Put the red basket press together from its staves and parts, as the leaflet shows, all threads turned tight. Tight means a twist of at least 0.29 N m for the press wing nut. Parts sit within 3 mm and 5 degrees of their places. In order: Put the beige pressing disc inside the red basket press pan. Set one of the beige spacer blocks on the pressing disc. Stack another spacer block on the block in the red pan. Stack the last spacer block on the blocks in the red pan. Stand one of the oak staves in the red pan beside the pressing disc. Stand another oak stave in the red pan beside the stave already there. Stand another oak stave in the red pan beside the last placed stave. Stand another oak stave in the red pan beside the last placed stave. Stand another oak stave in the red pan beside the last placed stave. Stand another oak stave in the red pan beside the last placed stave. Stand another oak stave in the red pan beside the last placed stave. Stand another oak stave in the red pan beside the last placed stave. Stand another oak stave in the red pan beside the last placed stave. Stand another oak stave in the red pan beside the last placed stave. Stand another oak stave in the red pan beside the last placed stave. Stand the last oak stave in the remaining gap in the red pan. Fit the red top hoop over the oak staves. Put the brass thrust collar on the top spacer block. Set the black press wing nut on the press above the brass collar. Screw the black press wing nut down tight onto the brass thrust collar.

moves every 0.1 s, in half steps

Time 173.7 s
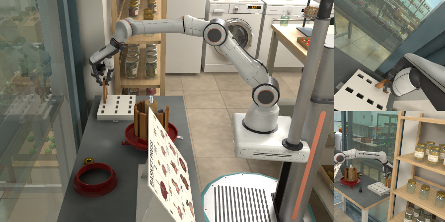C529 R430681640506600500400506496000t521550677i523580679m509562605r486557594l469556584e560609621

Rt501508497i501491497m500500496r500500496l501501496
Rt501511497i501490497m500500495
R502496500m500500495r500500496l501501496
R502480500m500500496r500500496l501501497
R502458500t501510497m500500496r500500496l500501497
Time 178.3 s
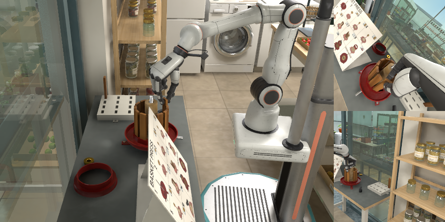C529 R505667570500600499413499450000t522552676i523579678m509564589r485561580l469560572e632584607

R500498502500500500500
hold
hold
hold
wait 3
R502492502
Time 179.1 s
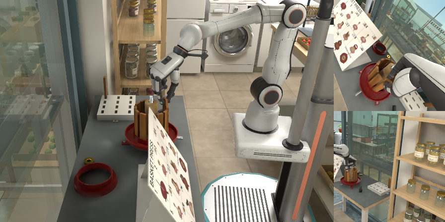C529 R505667570500600499413500450000t522552676i523579678m509564589r485561580l469560572e631584607

R504486501
R502488502
hold
hold
hold
R502498502498500502500
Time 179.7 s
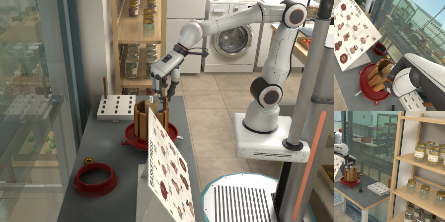C529 R505665570500600499413500450000t522552676i523579678m509564589r485561580l469560572e632584607

R502500502497498505500
R503504504495498507500
R501506504495498507500
R500506502
R500508502
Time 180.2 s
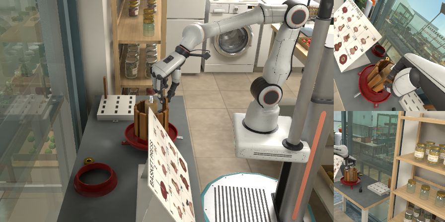C529 R505667570496600496414494449000t522552676i523579678m509564589r485561580l469560572e634584607

R500508500
R500508500
R502508502
R502508502498500502500
R502508502499500504500
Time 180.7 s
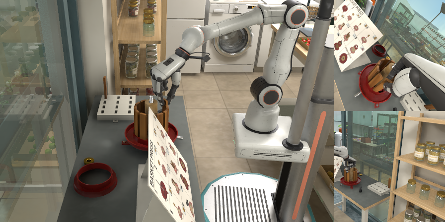C529 R505669570495600496414494449000t522552676i523579678m509564589r485561580l469560572e634584607

R502508502497500505500
R503508504497500505500
R503510504497500505500
R502510502497500505500
R502510502497500505500
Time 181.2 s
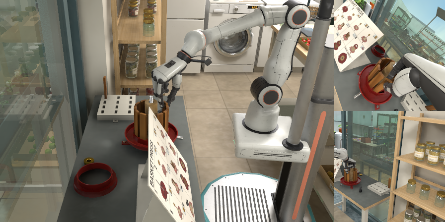C529 R506672570491599493415489449000t522552676i523579678m509564589r485561580l469560572e636584607

R502508502499502504500
R500504502499502504500
hold
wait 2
Rt501504499i501495498
R502500502t500499500i500499500
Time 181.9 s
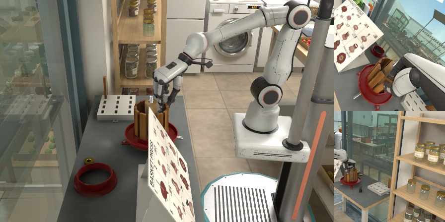C529 R505673571489599492415486450000t522552676i523579679m509564589r485561580l469560572e637585607

Ri500501500
Rt500499500i500501500
Rt500498500i500502500
Rt500497500i499503500
Rt500495500i499507499m500499506r500497504l501498504
Rt500497500i499505499r501496505l500498504
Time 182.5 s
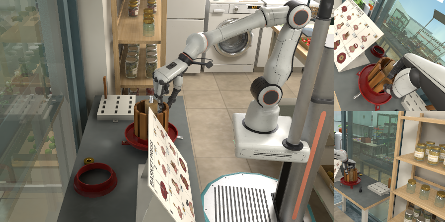C529 R506673571489599492415486450005t522547676i522583678m509563591r485560581l469559573e637585607

Rt500499500m500499511r500497509l501497508
Rm500500506r500499507l500499505
R500486500i500502501m499502505r500500506l500500504
R500460500m499500503l500500502
R497440505m500500503r500500503l501500502
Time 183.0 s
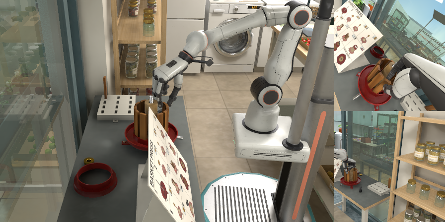C529 R506669571488599492415486450008t522546676i522587678m509563601r486557591l469557581e638585607

R492434511502500498500r500500503l501500502
R480444525502504498500i500499500m500500502r500500502l501500502
R464466542502508498500m500499502
R448486558501510496500l500499501
R436502570501512496500
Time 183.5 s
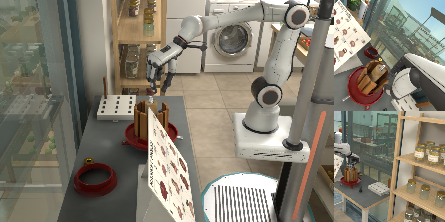C529 R498658579490599494412488454007t522546676i522587678m509562605r486557594l470556584e633584606

R429510577503514495500m500500501
R427510582503514495500
R425510582504514497500
R427510580504514497500
R427510582504514497500
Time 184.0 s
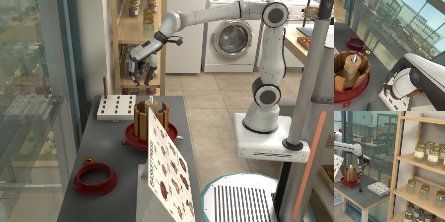C529 R478661600495600496407494465007t522546676i522587678m509562606r486557594l469556584e612583607

R427510582504514497500
R429510579504514497500
R427508580504514497500
R427508582504516497500
R429510579504516497500
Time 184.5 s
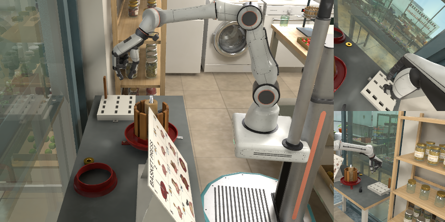C529 R458663623500600498403500478007t522546676i522587678m509562606r486557594l469556584e589589613

R429510577504514499500
R427508578504514499500
R429508579502514498500
R431508577502514498500
R437510568502512498500
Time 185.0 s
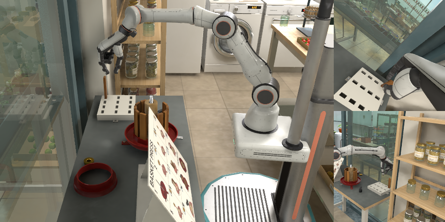C529 R438666644504600499401504491007t522546676i522587678m509562606r486557594l469556584e567603622

R449512552502510500500
R467518537502506502500
R483526519502504502500
R493522507
R498510500
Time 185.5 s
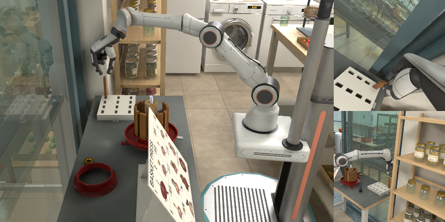C529 R430672653506600500400506496007t522546676i522587678m509562606r486557594l469556584e557614627

hold
hold
hold
hold
hold
R504498497
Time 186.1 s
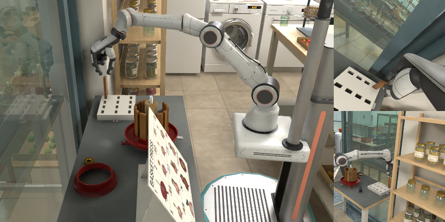C529 R429673653505600500400505496007t522546676i522587678m509562606r486557594l469556584e557613627

hold
R504498497
hold
hold
R500516500
R500534500t500501501i500496500
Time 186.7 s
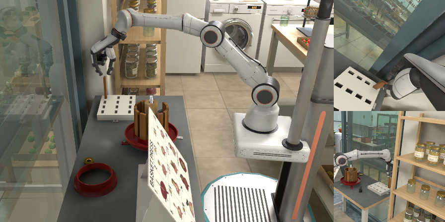C529 R430674653505600500400505496007t522546676i522587678m509562606r486557594l469556584e557613627

R500542500t499504501i500494500
R502534500i500494500
R502518500t500506500i501493500
Rt500507500i501493500
Rt500503499i500497499
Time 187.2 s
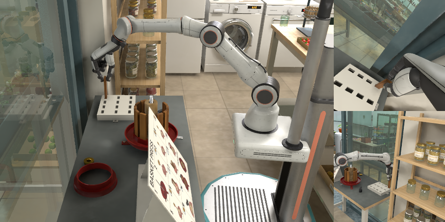C529 R429681653505600500400505496000t521550678i523580680m509562606r486557594l469556584e557613627

Rt501506497i501494497m500500498r500500499l501500499
Rt501510496i502490496m500499495r500500496l501501496
R502494500t501512496i502489496
R502474500t501511497m500500495r500500496l501501496
R504452499m500500495r500500496l501501497
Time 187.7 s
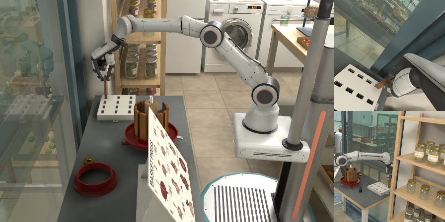C529 R429680653505600500400505496000t521551677i523579678m509561600r486557590l470557580e557613627

R504434501r500500496l501501497
R504432499m500500496r500501496l500501497
R511442492500496500500m500500496r500501496l500501497
R524460482500492500500
R544476469500486500500m500500496r499501496l500501497
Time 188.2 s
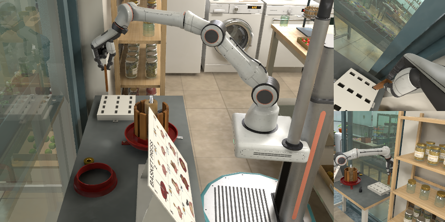C529 R432665651505600500400505493000t521551677i523579678m509562594r486558583l470558575e559611626

R562486456500480500500
R577492446500474500500m500501497r500501497l500501498
R584492439498472500500m500502498r500502498
R586492437498472500500
R588494436498470500500
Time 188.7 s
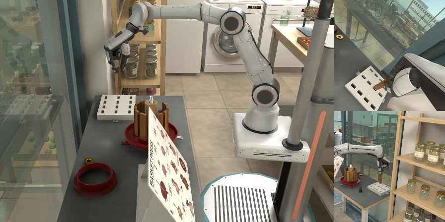C529 R452662637502600502404503471000t521551677i523579678m509564590r486560580l469560572e579595619

R588494438498470498500
R588494438498470498500
R586492439498472498500
R586494437498470498500
R588494436497470496500
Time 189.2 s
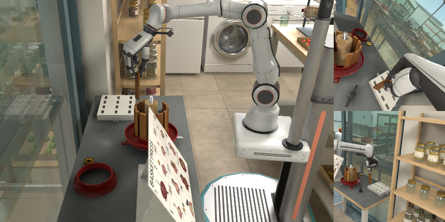C529 R475661620500600502416501445000t521551677i523579678m509564590r486560580l469560572e599586612

R586494437497470496500
R583492433498470498500
R576492428498470498500
R561492418495468497500
R545494408495468497500
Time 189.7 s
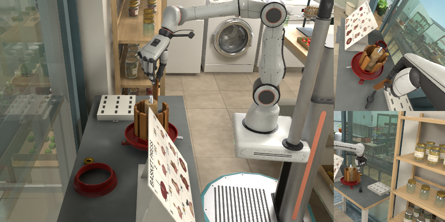C529 R496660600499600501435500424000t521551677i523579678m509564590r486560580l469560572e614583607

R529494407497472496500
R516496417498476498500
R508504434496480499500
R507514450496486499500
R504524473498492498500
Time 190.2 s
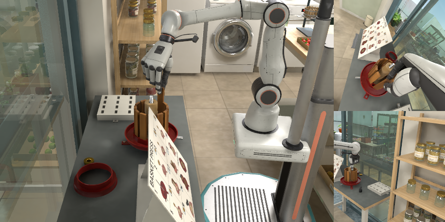C529 R501661580500600500452500412000t521551677i523579678m509564590r486560580l469560572e615583606

R501528490
R500518498
Rt502510497m500500499r499501499
hold
hold
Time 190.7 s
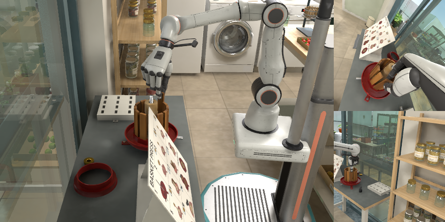C529 R501665578500600500454500411000t521551676i523579678m509564589r485560579l469560572e613583606

hold
hold
R500500502
hold
hold
R502498502
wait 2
R500498500
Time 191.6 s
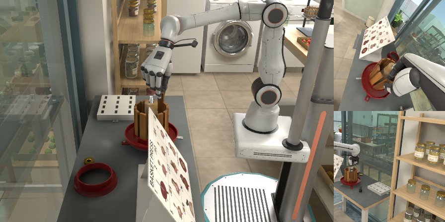C529 R501665578500600499453500411000t521551676i523579678m509564589r485561579l469560572e613583606

R497500496500504500500
R495500493502506500500
R495500491502504500500
R495500493502504500500
R495502493502506500500
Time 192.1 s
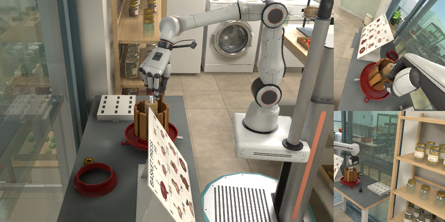C529 R499665576501600501450502414000t521551676i523579678m509564589r485561579l469560572e612583606

R497502494
R500504498
R502508500
R502508502
R502508502
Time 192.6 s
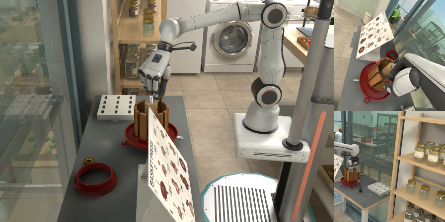C529 R499667576501600501449502414000t521551676i523579678m509564589r485561579l469560572e612583606

R502508502
R502508502
R502508502494500503500
R503508504491500505500
R503508506491500507500
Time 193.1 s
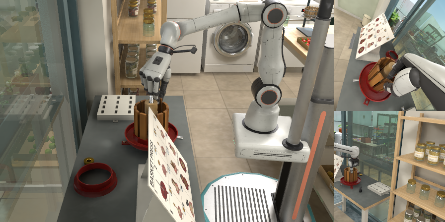C529 R499670576499600498449498414000t521552676i523579678m509564589r485561579l469560572e612583606

R503510506491500505500
R503510504491500505500
R503508504491500505500
R503508504491502505500
R502506502493502505500
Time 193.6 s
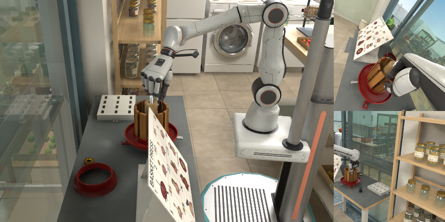C529 R499673576494599489449488415000t521552676i523579678m509564589r485561579l469560572e614583606

hold
R502500502
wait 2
Rt502505499i501494498
R502500502500498500500t500499500i500499500
Ri500501500
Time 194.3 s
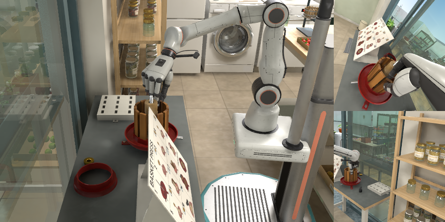C529 R499673576493599488449486415000t521550677i523580679m509564589r485561579l469560572e614583606

Rt500499500i500502500
Rt500498500i500502500
Rt500497500i499503500
Rt500495500i499506500m500499506r500500504l501497503
Rt500498500r500498505l500498504
Rm499498511r500497510l501497508
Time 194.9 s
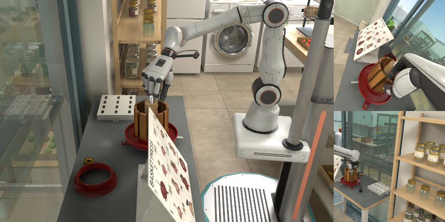C529 R499673576493599488449486415007t521546677i522586678m509563595r485559584l469557576e614583606

Rm499500506l500499505
R500486500i499501500m500501506r500500505
R500460500m500500503r500500503l501500502
R498434498i499501499m500500503r500500503l501500502
R491420495500502498500m500500503r500500503l501500502
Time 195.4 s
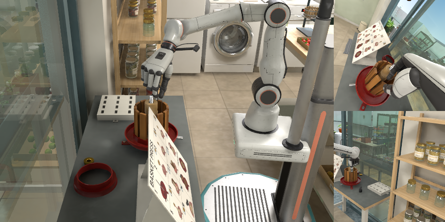C529 R499665576493599488449486415007t521546677i522587678m509562602r486557592l469556582e616583606

R478426489m500500503r500500502l501500502
R461448482502504498500
R450474475502504498500i500500501l501499502
R445496472500504498500
R449508473500506498500i500499500
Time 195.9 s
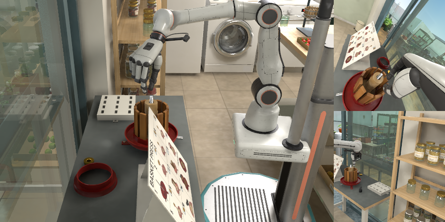C529 R486654570496599489446489417007t521546677i522587679m509562605r486557594l470555584e607584606

R456516476
R453520471500504500500
R441528458500506498500
R435536441500508498500
R435540429500510498500
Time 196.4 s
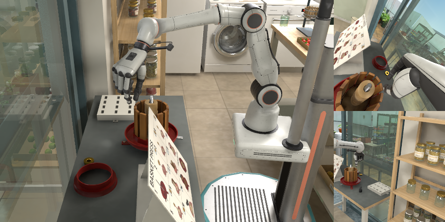C529 R473661560499600491441492419006t521546677i522586678m509562605r486557594l470555584e591588603

R442540420500510498500
R451540414500508498500
R458540411500508498500
R460538407498510500500
R462538407498510500500
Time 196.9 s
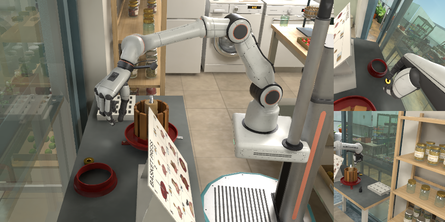C529 R459672536503600492435496424006t521546677i522586678m509562605r486557594l470555585e575597595

R462538407498508498500
R462540409498508498500
R462540409498508498500
R462540407498508498500
R462540411500508498500
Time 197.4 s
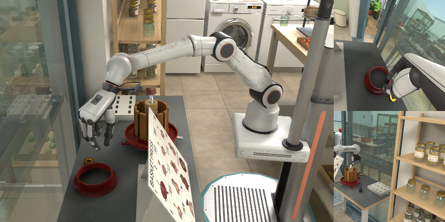C529 R447684508507599492429499430006t521546677i522586678m509562605r486557594l470555585e560612582

R468548422498508498500
R475558443498506500500
R485556466
R496546484
R499530496
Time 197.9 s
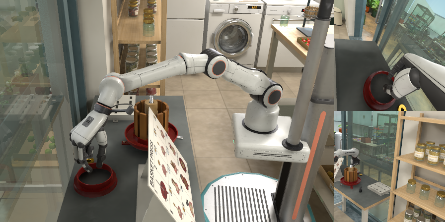C529 R443698497509599491426500432006t521546677i522586678m509562605r486557594l470555585e552626573

R500514502
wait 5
R502496502
hold
hold
R502496502t500494500i499506500
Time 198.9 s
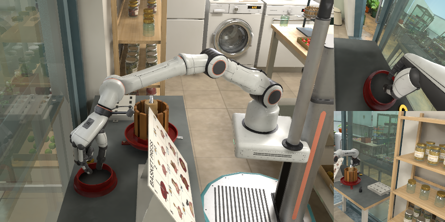C529 R442699497508599491426500432007t521546677i522587678m509562605r486557594l470555585e552626573

Rt500489500i499511500
Rt500484500i499516500
Rt500483500i500517500
Rt500483500i500518500
Rt500483500i500517500
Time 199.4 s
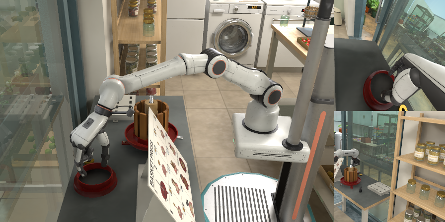C529 R442699497508599491426500432044t521522677i521612678m509562605r486557594l470555585e552626573

Rt500483500i500517500
Rt500482500i500517500
Rt500482500i500517500
Rt501483500i500516500
Rt501485499i501511500
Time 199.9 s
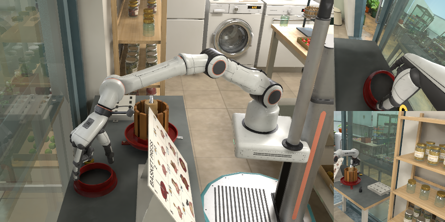C529 R442699497508599491426500432088t521493677i521641678m509562605r486557594l470555585e552626573

Rt500489498i500510498
hold
hold
Rt500499500
hold
hold
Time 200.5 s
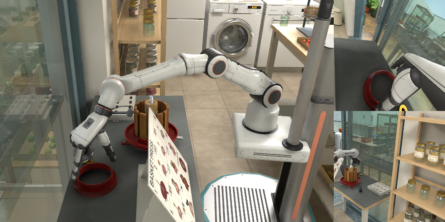C529 R442699497508599491426500432100t521484675i521648676m509562605r486557594l470555585e552626573

hold
R505514505
R505530507
R503536506
R502528502
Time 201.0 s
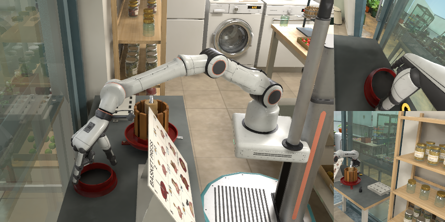C529 R443704497508599491426500432099t521484675i521648676m509562605r486557594l470555585e552626573

R502516502
hold
hold
Rt500502501i500497501
Rt500508502i500492502
Rt500512501i500488501
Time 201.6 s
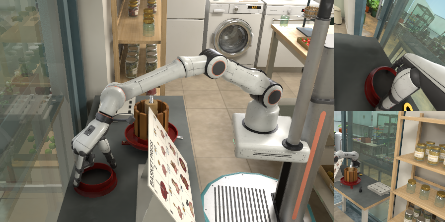C529 R443706497508599491426500432095t521487676i521644678m509562605r486557594l470555585e551626573

Rt500502501i500498501
Rt500507503i500497501m500500498r500500498l500501498
Rt500514505i500489503m500499495r500500496l501500496
R502496502t500517504i500482504r500500496l501501496
R502476502t500516503m500500495r500500496l501501496
